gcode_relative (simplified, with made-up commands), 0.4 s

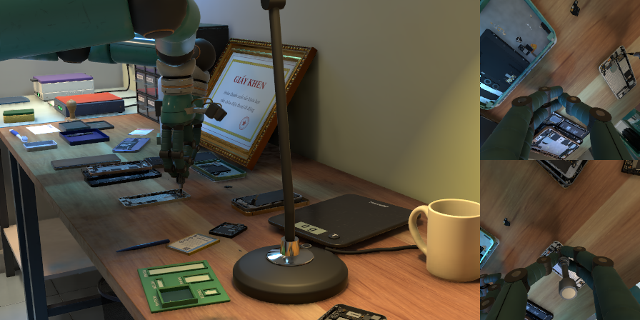R 512 -99 64, 1 0 -100, -71 -70 0, 3, tips 0 -10 145, 12 9 146, -12 12 145. L 563 42 38, -28 -12 -95, -70 -65 29, 0, tips 0 6 145, 12 -4 146, -12 -3 146. Base. Camera 71 -1256 391, 43 87 -25, 89 -45 -2

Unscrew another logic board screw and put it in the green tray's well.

T1 G91 G1 X1.1 Y-0.1 Z0.2 A0.0 B0.0 C0.0 S0.0
T1 M100 (thumb) 0.0 -6.9 4.0
T1 M100 (index) 0.0 5.6 2.8
T1 M100 (middle) 0.0 4.9 2.9
